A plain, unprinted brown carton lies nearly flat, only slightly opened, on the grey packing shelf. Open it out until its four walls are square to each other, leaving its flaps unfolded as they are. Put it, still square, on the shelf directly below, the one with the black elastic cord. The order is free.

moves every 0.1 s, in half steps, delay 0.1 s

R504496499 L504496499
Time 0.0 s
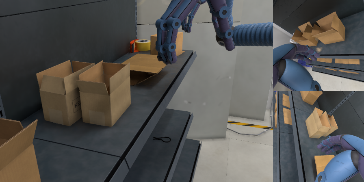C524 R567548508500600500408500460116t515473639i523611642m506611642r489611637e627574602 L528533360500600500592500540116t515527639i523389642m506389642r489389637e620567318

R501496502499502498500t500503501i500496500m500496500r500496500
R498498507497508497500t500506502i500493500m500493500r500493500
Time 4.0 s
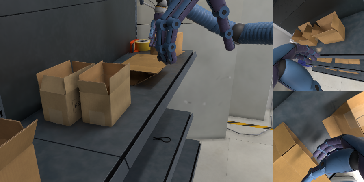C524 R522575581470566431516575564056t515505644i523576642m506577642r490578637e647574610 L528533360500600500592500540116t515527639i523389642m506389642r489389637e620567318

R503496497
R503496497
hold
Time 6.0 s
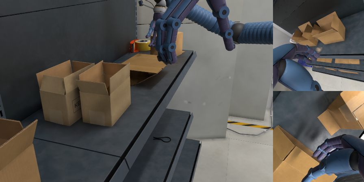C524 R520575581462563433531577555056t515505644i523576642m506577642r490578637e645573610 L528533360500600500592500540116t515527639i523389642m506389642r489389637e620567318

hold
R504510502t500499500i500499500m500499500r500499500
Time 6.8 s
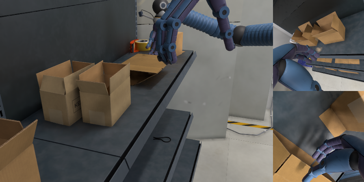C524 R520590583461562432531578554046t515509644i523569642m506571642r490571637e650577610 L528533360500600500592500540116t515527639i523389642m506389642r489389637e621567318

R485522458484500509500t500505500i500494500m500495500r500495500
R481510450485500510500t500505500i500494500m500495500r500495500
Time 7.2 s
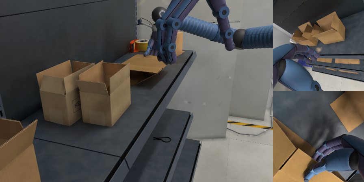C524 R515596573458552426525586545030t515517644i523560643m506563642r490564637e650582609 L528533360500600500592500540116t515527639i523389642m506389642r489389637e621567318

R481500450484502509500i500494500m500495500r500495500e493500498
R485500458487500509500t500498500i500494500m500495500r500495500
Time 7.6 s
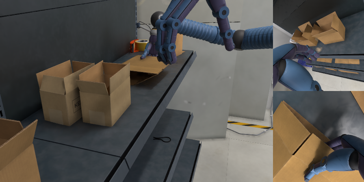C524 R511597563455541421520591535023t514516644i523552643m506557642r490557637e649583608 L528533360500600500592500540116t515527639i523389642m506389642r489389637e621567318

R501492492497500503500i500494500m500495500r500495500
R502490496498500501500m500495500r500495500
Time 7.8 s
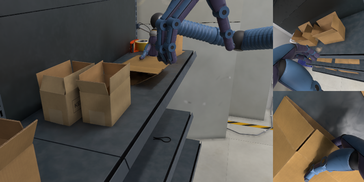C524 R510596562454539420519592533020t515516644i523549643m506554642r490554638e649583608 L528533360500600500592500540116t515527639i523389642m506389642r489389637e621567318

R502490499i500497499m500495500r500495500
R502490499m500495500r500495500
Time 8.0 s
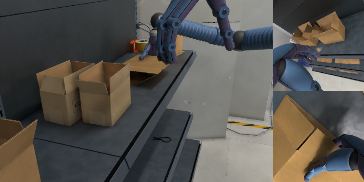C524 R510596561454538420519593533017t515516644i523546643m506550642r490551638e649583608 L528533360500600500592500540116t515527639i523389642m506389642r489389637e621567318

R503488497t500501500m500500499r500496500
R504488499t501513501i498494498m500498499
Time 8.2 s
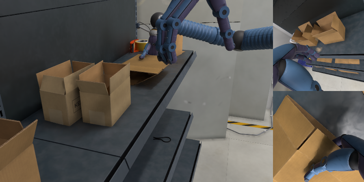C524 R510595561454538420519593533014t515516644i523545642m506547642r490548638e649583608 L528533360500600500592500540116t515527639i523389642m506389642r489389637e621567318

R503486500t501526500i497489494m500496497
R504476499t502533498i496486492m500492496
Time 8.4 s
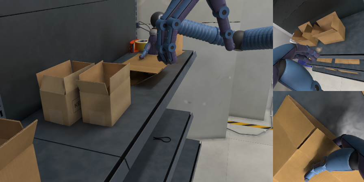C524 R510595561454538420519593533011t515519645i523544642m506548641r490546638e649583608 L528533360500600500592500540116t515527639i523389642m506389642r489389637e621567318

R506462498i496485492r500496500
R507446496t502527497i495481491m499492497r500495497
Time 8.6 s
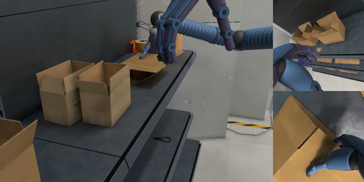C524 R510593561454538420519593533001t515528645i522543641m506545640r490547638e649583608 L528533360500600500592500540116t515527639i523389642m506389642r489389637e621567318

R510434494i495480491r500494497
R524430488r501494497
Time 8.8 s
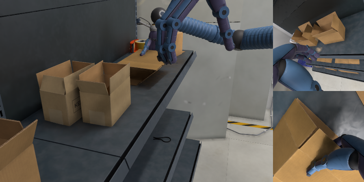C524 R511586561454538420519593533000t514528645i521542642m505544640r489545637e647581608 L528533360500600500592500540116t515527639i523389642m506389642r489389637e621567318

R534436484r501496498
R535450486e507500502
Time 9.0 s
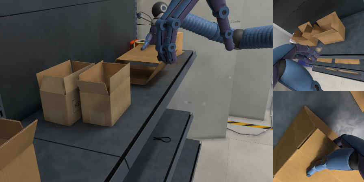C524 R513579560454538420519592533000t514527645i523541642m505543640r490544637e648582608 L528533360500600500592500540116t515527639i523389642m506389642r489389637e621567318

R528464487
R518480490
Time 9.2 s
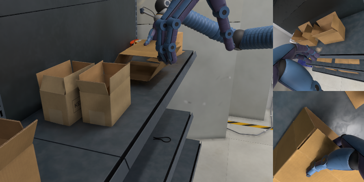C524 R516575559454538420519592533000t515527645i523541642m505543640r490544637e649582608 L528533360500600500592500540116t515527639i523389642m506389642r489389637e621567318

hold
hold
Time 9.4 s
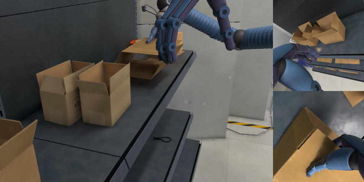C524 R518574558454538420519592533000t515527645i523541642m505543640r490544637e649582608 L528533360500600500592500540116t515527639i523389642m506389642r489389637e621567318

hold
Rm501495498r500497499
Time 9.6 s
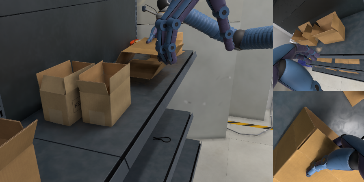C524 R518574558454538420519592533000t515527645i523541642m505543640r490544637e649582608 L528533360500600500592500540116t515527639i523389642m506389642r489389637e621567318

hold
R503494500
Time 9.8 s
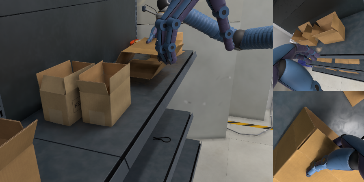C524 R518574558454538420519593533000t515527645i523541642m506543641r490545638e649582608 L528533360500600500592500540116t515527639i523389642m506389642r489389637e621567318

hold
hold
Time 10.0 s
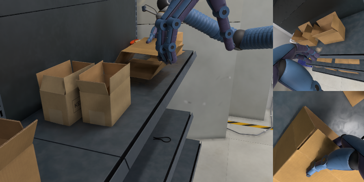C524 R518574558454538420519593533000t515527645i523541642m507543641r490545638e649582608 L528533360500600500592500540116t515527639i523389642m506389642r489389637e621567318

hold
R514496498t503528496i494482489r500496498
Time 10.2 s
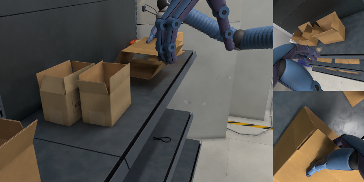C524 R518574558454538420519593533000t515527645i523541642m507543641r490545638e649582608 L528533360500600500592500540116t515527639i523389642m506389642r489389637e621567318

R527494495
R545496488
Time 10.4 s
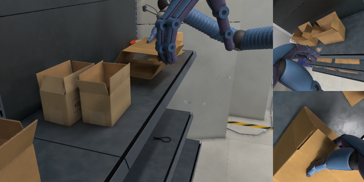C524 R519574558454538420519593533000t515527645i522541642m507543641r490544638e649582608 L528533360500600500592500540116t515527639i523389642m506389642r489389637e621567318

R561496482
R580494479
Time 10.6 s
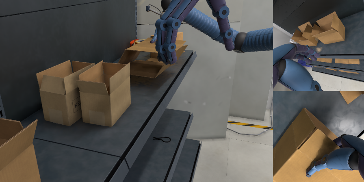C524 R524574556454538420519592533000t515527645i522541642m507543641r489544638e651586608 L528533360500600500592500540116t515527639i523389642m506389642r489389637e621567318

R596494476e554552496
R601496474
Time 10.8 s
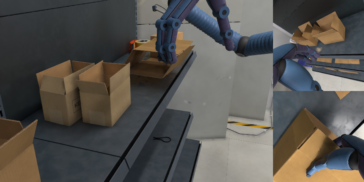C524 R533574554453538420519593533000t515527645i522541642m507543641r489544638e656591608 L528533360500600500592500540116t515527639i523389642m506389642r489389637e621567318

R604496474e562552492
R604496474e576522503
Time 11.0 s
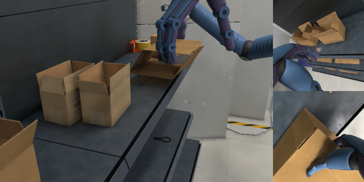C524 R546574551453538420519593533000t515527645i522541642m507543641r489544638e666600606 L528533360500600500592500540116t515527639i523389642m506389642r489389637e621567318

R604496474e592490516
R606494473e591494511
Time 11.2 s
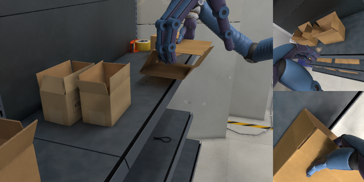C524 R554574549453538420519592533000t515527645i522541642m507543641r489544638e670600607 L528533360500600500592500540116t515527639i523389642m506389642r489389637e621567318

R606496473e592498506
R603496473e589502500
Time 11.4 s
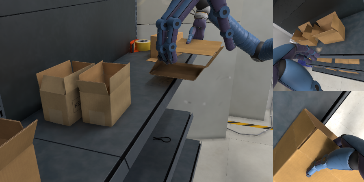C524 R565574546453538420519593533000t515527645i522541642m507543641r489544638e680600608 L528533360500600500592500540116t515527639i523389642m506389642r489389637e621567318

R603498476t504529497m499495497e598490501
R598504477e594500493
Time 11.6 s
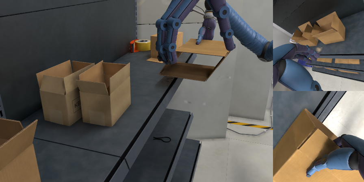C524 R576574543453538420519592533000t515527645i522541642m507543641r489544638e690600608 L528533360500600500592500540116t515527639i523389642m506389642r489389637e621567318

R591514477497498500500e584520481
R578530483496498498500
